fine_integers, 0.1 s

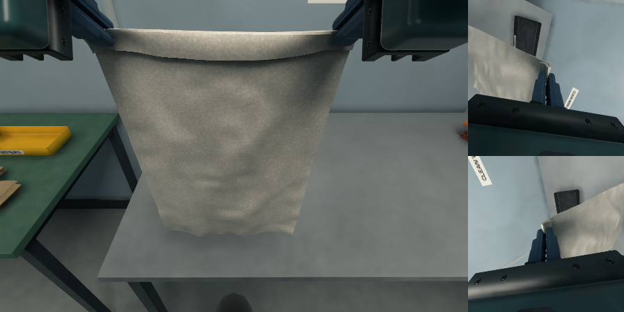R 378 -115 1332, 82 0 -58, -58 0 -82, 4. L 378 140 1331, 81 0 -59, 59 0 81, 4. Base. Head 0 40. Camera 114 1 1384, 77 0 -64, 0 -100 0
37783,-11484,133214,-16473,16461,-8547,385,37830,14012,133133,16514,16531,8422,385,0,0,0,6,6992

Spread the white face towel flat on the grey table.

37829,-11545,133207,-16443,16443,-8567,0,37869,13981,133156,16506,16524,8446,143,-635,-2531,0,5,6997
